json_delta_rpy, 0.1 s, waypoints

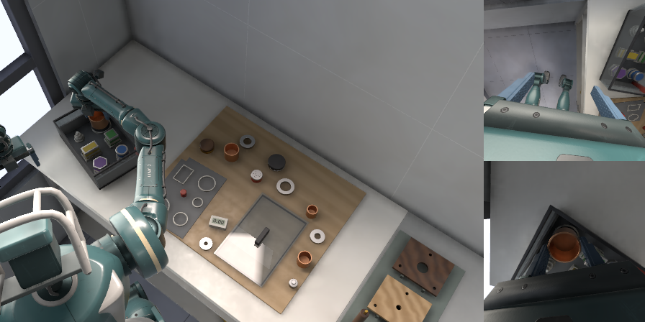R 626 -348 873, 11 -9 -99, -67 -75 0, 58. L 463 -42 1028, 0 0 -100, 0 -100 0, 110. Base. Camera -497 -93 2386, 40 -31 -86, -58 -81 3

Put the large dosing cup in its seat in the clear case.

{"right": {"position": {"x": 0.0, "y": 0.0, "z": -6.9}, "rotation": {"roll": 0.1, "pitch": -0.2, "yaw": 0.2}, "grip": 0.51}, "left": {"position": {"x": 0.1, "y": 0.1, "z": -0.6}}, "base": {"forward": 0.0, "left": 0.2, "turn_left": 0.0}}
